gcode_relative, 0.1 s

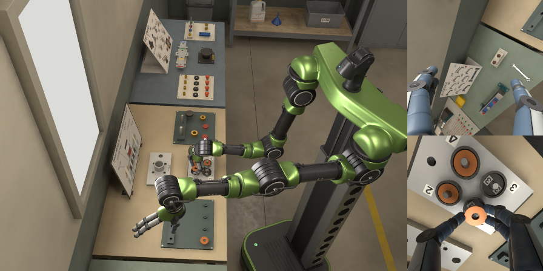R 495 -374 918, -1 1 -100, -30 95 1, 31, tips 0 -25 145, 12 23 147, -12 23 146. L 845 159 1351, 49 -4 -87, -87 -1 -49, 126, tips 0 75 145, 12 -74 147, -12 -74 147. Base. Camera 972 828 2561, -27 -63 -73, -93 35 4

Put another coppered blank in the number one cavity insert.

T1 G91 G1 X0.0 Y0.0 Z0.0 A0.0 B0.0 C0.0 S16.4
